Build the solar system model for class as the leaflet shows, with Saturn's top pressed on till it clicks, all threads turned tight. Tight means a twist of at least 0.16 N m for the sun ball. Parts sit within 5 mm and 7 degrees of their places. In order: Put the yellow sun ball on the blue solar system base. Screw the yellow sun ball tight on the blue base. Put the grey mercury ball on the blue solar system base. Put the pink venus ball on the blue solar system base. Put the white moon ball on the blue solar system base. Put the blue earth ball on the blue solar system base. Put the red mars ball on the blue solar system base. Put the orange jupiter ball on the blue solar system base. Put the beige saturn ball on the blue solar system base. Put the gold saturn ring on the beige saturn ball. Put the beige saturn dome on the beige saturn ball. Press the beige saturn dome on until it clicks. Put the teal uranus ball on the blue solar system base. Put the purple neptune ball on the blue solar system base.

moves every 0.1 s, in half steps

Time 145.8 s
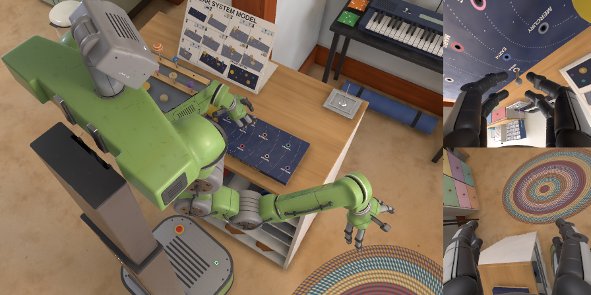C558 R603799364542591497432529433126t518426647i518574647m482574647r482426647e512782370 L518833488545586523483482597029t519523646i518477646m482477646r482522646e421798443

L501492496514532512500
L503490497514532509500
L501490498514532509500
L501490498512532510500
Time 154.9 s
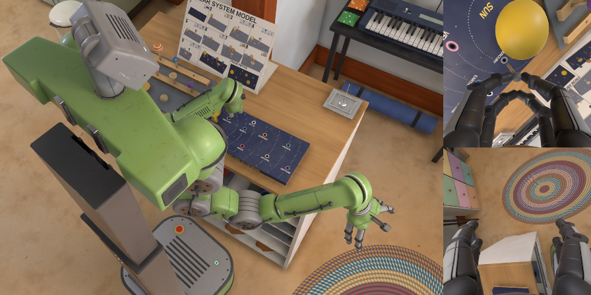C558 R603799364542591497432529433126t518426647i518574647m482574647r482426647e511782370 L504830499506590543477459588010t518513645i518486645m482495646r482506646e431795446

L490500494i498519491
L486502488i498520491
L488504490i498520491
L491506495498500499500i498520491
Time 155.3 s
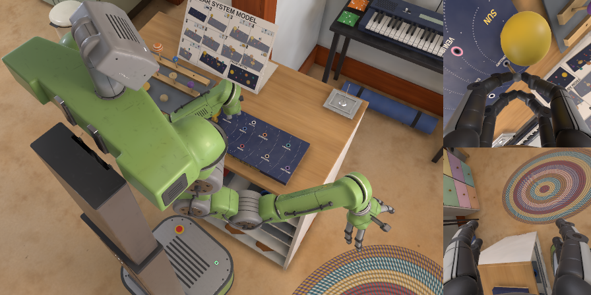C558 R603799364542591497432529433126t518426647i518574647m482574647r482426647e511782370 L503831497506590543477459588010t518513645i518486645m482495646r482506646e429795445

L496506499i498519491
L499504502i498519491
L499504502i498519491
Li498519491
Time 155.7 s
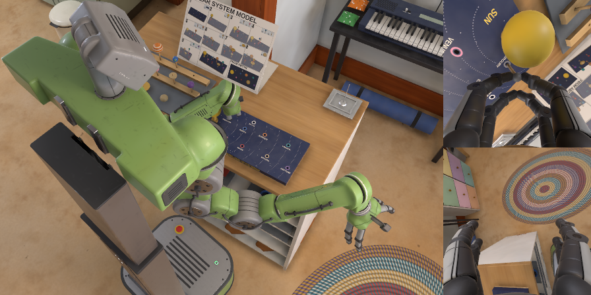C558 R603799364542591497432529433126t518426647i518574647m482574647r482426647e511782370 L503832497506590543476460588010t518513645i518486645m482495646r482506646e429796445

Li498519491
Li498519492
Li498519492
Li498519491
Lt501486494i498520491
Li497520491
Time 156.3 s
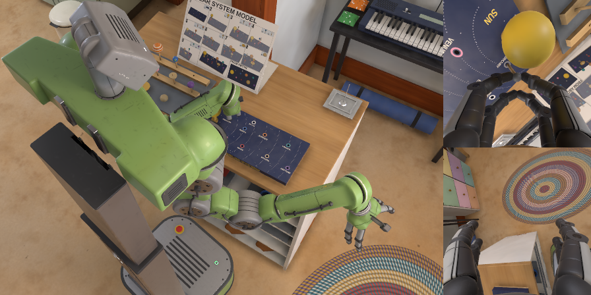C558 R603799364542591497432529433126t518426647i518574647m482574647r482426647e511782370 L503832497506590543476460588010t519513645i518486645m482495646r482506646e429796445

Li497520491
L500502500i497520491
L502504501i497520491
L502506501i498520491
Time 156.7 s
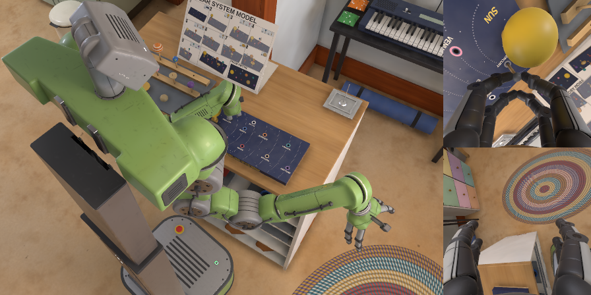C558 R603799364542591497432529433126t518426647i518574647m482574647r482426647e511782370 L503832497506590543476460588010t519513646i518486645m482495646r482506646e429796445

Li498520491
L499502502i498520491
L499502502i498520491
L497502500i498520491
